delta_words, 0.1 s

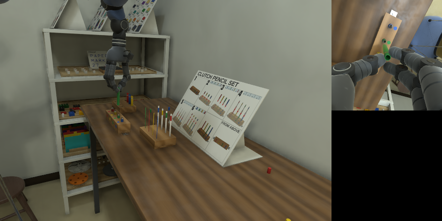R -206 226 960, -3 99 -10, -65 -10 -75, 0, tips 0 -13 176, 15 13 178, -15 5 176. Base. Camera 412, 2 32 95, 100 -5 0

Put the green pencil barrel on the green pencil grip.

R right 1 down 4 near 4 tipaway 0t500505498i500492497m500500500 B500500500
